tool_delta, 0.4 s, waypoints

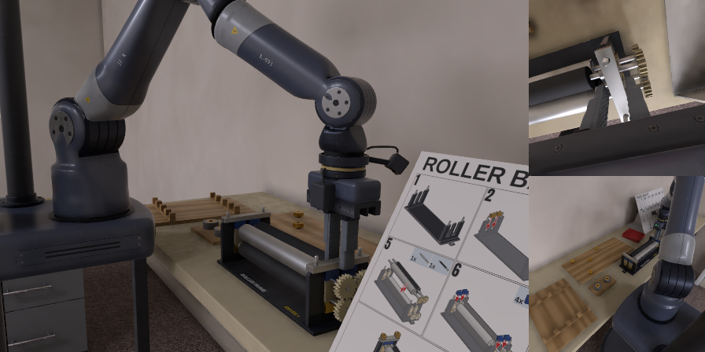R 111 235 666, -1 100 0, 49 0 -87, 24. Base. Camera 337, 0 17 99, 100 0 0

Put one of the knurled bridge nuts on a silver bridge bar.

R499500494500501500508 B500500500
